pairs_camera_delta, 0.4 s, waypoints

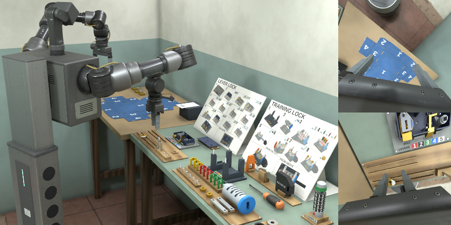R -68 62 2148, 1 95 32, 41 29 -86, 36. L -379 -260 2452, 0 95 31, -77 -20 61, 110. Base. Camera 1609, 0 -95 -31

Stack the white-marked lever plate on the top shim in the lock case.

R: position x=-60 y=+8 z=+4 rotation rx=+0.0 ry=+0.6 rz=+0.4 | L: position x=-1 y=+0 z=+0 | base forward=+0 left=+0 turn_left=+0.0
